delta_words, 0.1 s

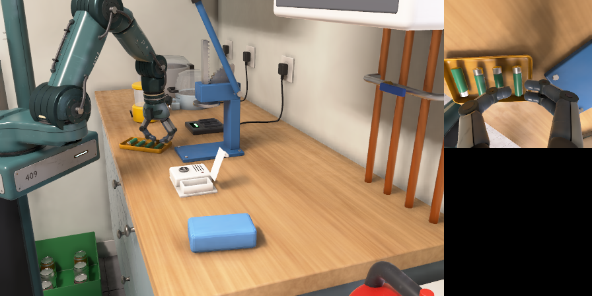R -185 410 1197, 3 99 10, 94 1 -33, 17, tips 0 -16 108, 10 15 110, -10 15 109. Camera 1345, 0 34 94, 100 0 0

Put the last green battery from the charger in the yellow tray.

R left 10 up 34 away 4 tipaway 2 tipright 1 open 1t500498500i500502499m500502500
